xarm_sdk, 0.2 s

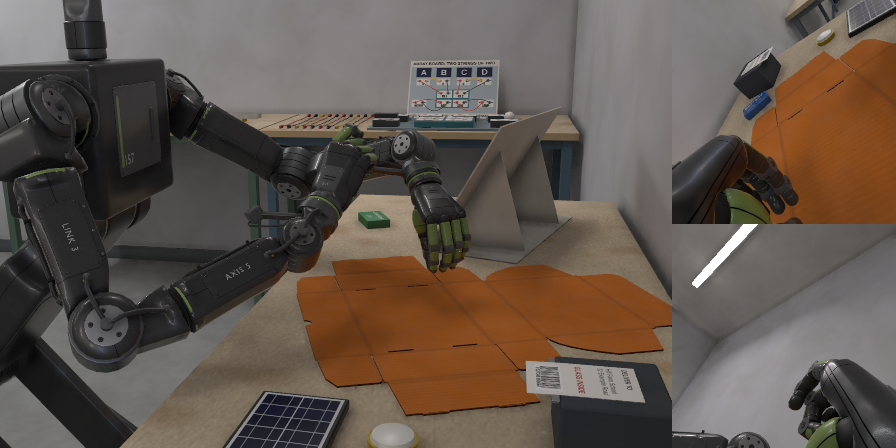R 470 38 234, 33 94 -5, 14 1 99, 28, tips 16 17 107, 16 77 107, 6 44 74, -10 40 66, -21 39 60. L 596 37 57, 8 -16 -98, -39 90 -18, 10, tips 15 -34 124, 21 -58 125, 4 -59 125, -13 -60 122, -28 -61 109. Base. Camera 629 -1134 434, -16 95 -25, 99 16 -2
right.set_servo_cartesian([470.1, 37.8, 234.5, 93.1, -7.4, 160.2])
right.set_gripper_position(251)
right.move_thumb(15.9, 17.0, 106.5)
right.move_index(16.2, 76.9, 107.3)
right.move_middle(5.7, 43.8, 74.4)
right.move_ring(-9.6, 39.8, 65.7)
right.move_little(-21.0, 38.9, 59.7)
left.set_servo_cartesian([595.7, 36.6, 57.4, -169.9, 0.6, -156.3])
left.set_gripper_position(84)
left.move_thumb(15.0, -34.2, 124.1)
left.move_index(20.9, -58.4, 125.0)
left.move_middle(4.1, -59.1, 125.3)
left.move_ring(-12.5, -59.7, 121.9)
left.move_little(-27.9, -61.4, 109.4)
base.move(0.0, 0.0, 0.0)

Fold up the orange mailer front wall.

right.set_servo_cartesian([494.8, 38.8, 229.4, 100.4, -13.6, 152.3])
right.set_gripper_position(256)
right.move_thumb(15.9, 17.0, 106.4)
right.move_index(16.2, 77.0, 107.3)
right.move_ring(-9.7, 39.8, 65.5)
right.move_little(-21.4, 38.7, 60.2)
left.set_servo_cartesian([595.7, 36.7, 57.0, -169.9, 0.6, -156.3])
left.set_gripper_position(86)
left.move_thumb(15.2, -33.9, 124.9)
left.move_middle(4.1, -59.0, 125.0)
left.move_ring(-12.5, -59.8, 121.9)
left.move_little(-27.8, -60.7, 109.4)
base.move(0.0, -0.1, 0.0)
